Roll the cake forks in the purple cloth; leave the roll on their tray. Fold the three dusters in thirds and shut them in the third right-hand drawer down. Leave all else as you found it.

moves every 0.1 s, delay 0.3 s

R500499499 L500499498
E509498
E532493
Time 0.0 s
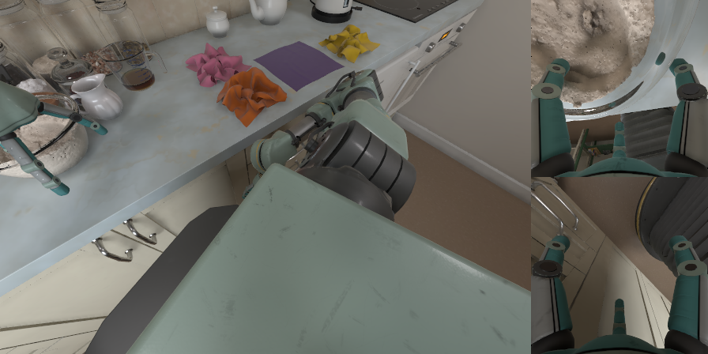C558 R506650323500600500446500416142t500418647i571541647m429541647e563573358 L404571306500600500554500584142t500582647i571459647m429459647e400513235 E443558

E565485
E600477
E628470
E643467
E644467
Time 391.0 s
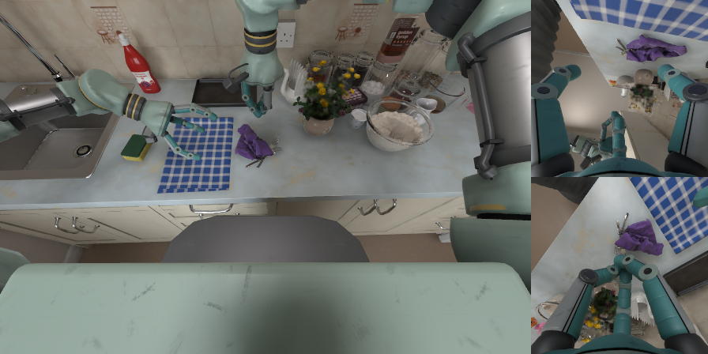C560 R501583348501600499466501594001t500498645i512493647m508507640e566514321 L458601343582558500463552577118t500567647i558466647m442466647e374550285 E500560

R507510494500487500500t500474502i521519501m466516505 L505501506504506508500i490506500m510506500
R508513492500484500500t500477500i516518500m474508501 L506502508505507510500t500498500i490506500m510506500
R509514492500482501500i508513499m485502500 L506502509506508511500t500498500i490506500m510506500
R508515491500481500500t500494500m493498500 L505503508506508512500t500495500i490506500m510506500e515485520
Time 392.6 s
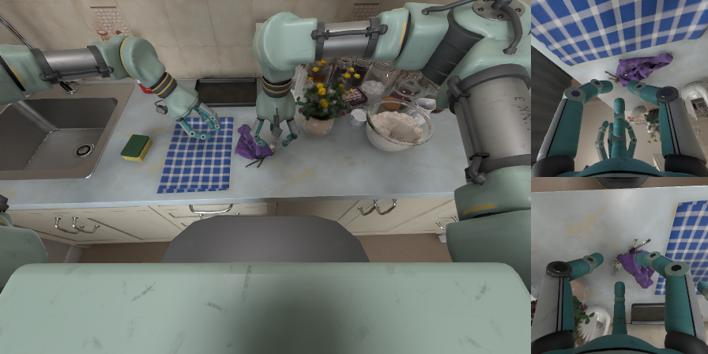C560 R510602339500600500409500542053t500465647i530517647m470518647e578534324 L462607355546589497477515596018t500519646i514492646m486492646e391536304 E500560

R505509498500482500500 L510505510504506511500t500499500
R505509499500482500500 L513506511503505510500t500501501
R505509499500481500500 L516508513502505510500
R505508499500481500500 L517508513501505509500m499500500
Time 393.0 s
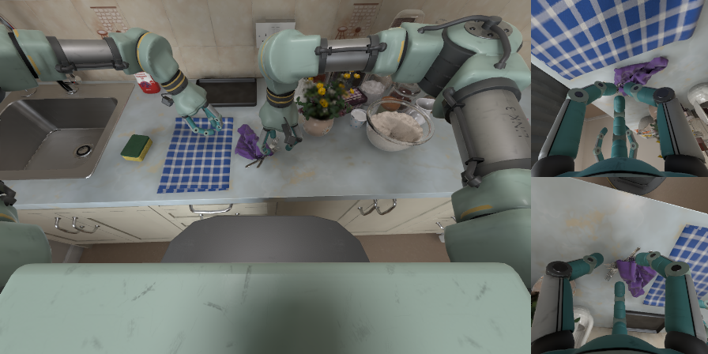C560 R511606338500600500403500523053t500465647i530517647m470518647e580539324 L464609358535594499483507598016t500517646i513492646m487492646e398532309 E500560

R505508498500481500500 L518508513501505509500
R505508498500481500500 L517508513501505509500
R505509498500481500500e505521498 L517509513501504510500
R504509499501481500500e504520498 L517509513501504510500
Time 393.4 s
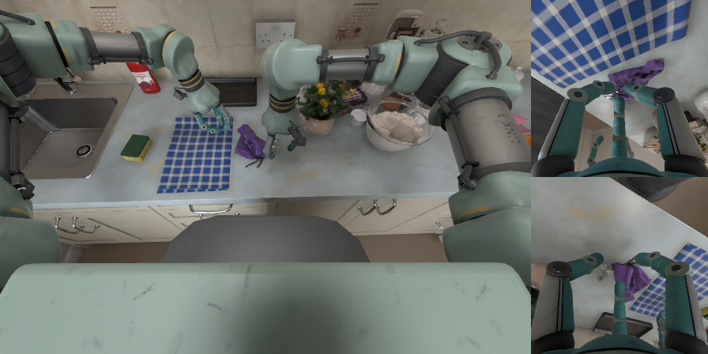C560 R513609338500600499400500500053t500465647i530517647m470518647e581544323 L469612363524597499489504599017t500517647i514491646m486492646e408531315 E500560

R504509499500482500500 L518509513502504509500
R504508499500482500500 L517508513502505509500
R504508499500482500500 L517508513502505509500
R504507498500482500500 L515508512501504509500
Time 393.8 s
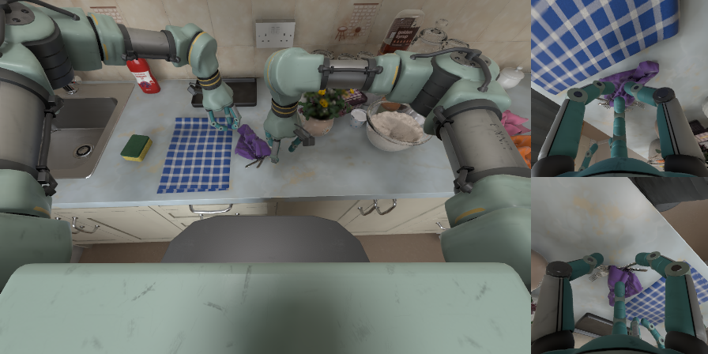C560 R514613338500600499403500478053t500465647i530517647m470518647e583550323 L474616368513599498493502600017t500517647i514491646m486492646e421532320 E500560

R504507498500485500500 L513507510501503507500
R503504498500489500500 L509504506500502505500
R501502499 L505501503
hold
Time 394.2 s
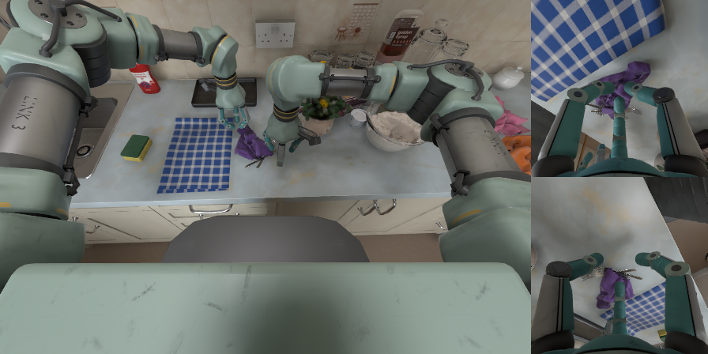C560 R515616338500600499409500458053t500465647i530517647m470518647e584554322 L479620373502600499498501600017t500517647i514491646m486492646e434534324 E500560

hold
L499499498501500500500
hold
hold
